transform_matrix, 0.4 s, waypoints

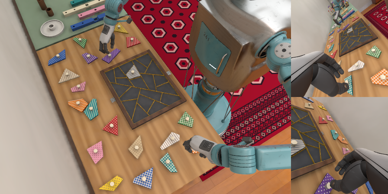R 505 -339 86, 0 0 -100, 89 46 0, 25, tips 15 27 124, 21 66 125, 4 67 125. L 448 341 181, 1 0 -100, -42 91 0, 25, tips 15 -27 124, 21 -67 125, 4 -67 126. Base. Camera 707 443 986, -22 -43 -88, -88 48 -1
right matrix: -0.464 0.886 -0.003 0.505 0.886 0.464 0.003 -0.339 0.004 -0.001 -1.000 0.086; gripper: 0.025; thumb: 0.015 0.027 0.124; index: 0.021 0.066 0.125; middle: 0.004 0.067 0.125
left matrix: -0.907 -0.422 0.006 0.448 -0.422 0.907 -0.001 0.341 -0.005 -0.003 -1.000 0.181; gripper: 0.025; thumb: 0.015 -0.027 0.124; index: 0.021 -0.067 0.125; middle: 0.004 -0.067 0.126
base: 0.000 0.000 0.000

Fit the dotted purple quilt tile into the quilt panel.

right matrix: -0.426 0.905 0.004 0.517 0.905 0.426 0.000 -0.371 -0.001 0.003 -1.000 0.090; gripper: 0.024; index: 0.021 0.067 0.125
left matrix: -0.907 -0.422 0.005 0.448 -0.422 0.907 0.000 0.341 -0.005 -0.002 -1.000 0.181; thumb: 0.015 -0.026 0.124
